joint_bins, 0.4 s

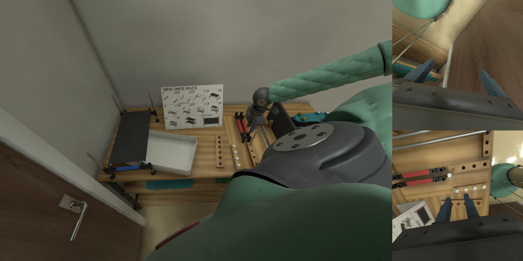R joints 35 107 -76 128 76 -51 -31, 359 -623 1023, 0 1 -100, -85 52 0, 30. L joints -56 34 -15 122 -18 -34 38, 154 298 697, 49 -6 -87, 21 98 5, 110. Torso joints 897. Base. Head -38 50. Camera 111 -51 1653, 51 -40 -77, -62 -79 0

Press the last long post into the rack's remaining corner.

124 138 120 117 138 143 119 70 128 128 128 128 128 128 128 255 128 128 128 128 128 128
